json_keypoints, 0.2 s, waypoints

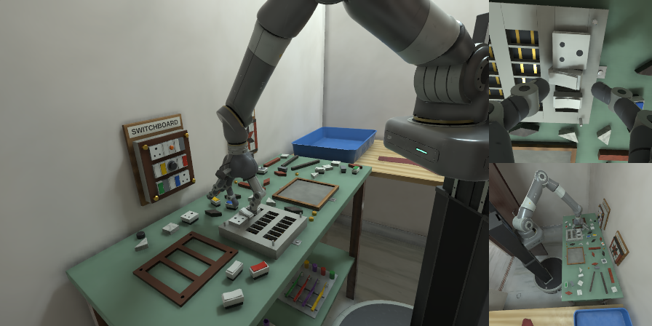R 561 -114 906, -2 -4 -100, 79 -61 1, 49, tips 0 -37 175, 30 120 161, 0 35 178, -30 121 160. Base. Camera 532 603 1291, 2 -94 -33, -100 0 -8
{"arm": {"points": [563.2, -110.0, 1025.7, 534.1, -93.2, 905.4, 588.5, -135.5, 906.1], "thumb": [0.0, -36.9, 175.4], "index": [30.3, 120.5, 160.7], "middle": [0.0, 35.3, 177.9], "ring": [-30.3, 121.0, 160.4]}, "base": [0.0, 0.0, 0.000]}

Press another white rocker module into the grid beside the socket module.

{"arm": {"points": [561.7, -112.0, 1026.1, 534.0, -91.6, 906.0, 588.7, -134.3, 906.1], "thumb": [0.0, -37.2, 175.4], "index": [30.3, 125.5, 156.7], "middle": [0.0, 35.5, 177.8], "ring": [-30.3, 125.0, 156.4]}}
